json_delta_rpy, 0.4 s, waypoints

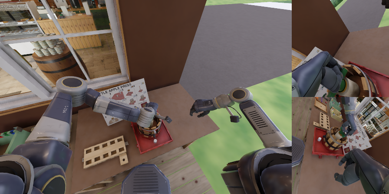R 408 -315 271, 5 -1 -100, 25 97 1, 14, tips 15 26 124, 15 67 125, 7 43 74, -10 40 66, -22 39 60. L 448 -65 233, 12 -7 -99, -95 28 -14, 0, tips 21 -44 80, 16 -53 126, 6 -44 74, -10 -40 66, -22 -38 60. Base. Camera 113 -3 800, 65 -2 -76, -2 -100 0

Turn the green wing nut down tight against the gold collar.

{"right": {"position": {"x": -0.5, "y": 0.1, "z": 0.3}, "thumb": {"thumb_x": -0.1, "thumb_y": -0.2, "thumb_z": 0.4}, "index": {"index_x": 0.0, "index_y": 0.5, "index_z": -0.2}, "middle": {"middle_x": -0.1, "middle_y": 0.7, "middle_z": -0.4}, "ring": {"ring_x": 0.0, "ring_y": 0.0, "ring_z": -0.5}, "little": {"little_x": 0.2, "little_y": 0.0, "little_z": 0.1}}, "left": {"position": {"x": -12.9, "y": -5.7, "z": -0.8}, "rotation": {"roll": -0.4, "pitch": 0.1, "yaw": -0.5}, "thumb": {"thumb_x": 0.8, "thumb_y": -0.1, "thumb_z": 0.6}, "index": {"index_x": 2.2, "index_y": 11.9, "index_z": -4.2}, "middle": {"middle_x": 0.0, "middle_y": 0.0, "middle_z": -0.1}, "ring": {"ring_x": -0.1, "ring_y": -0.2, "ring_z": 0.2}, "little": {"little_x": 0.0, "little_y": 0.0, "little_z": -0.1}}, "base": {"forward": -0.1, "left": 0.0, "turn_left": 0.0}}
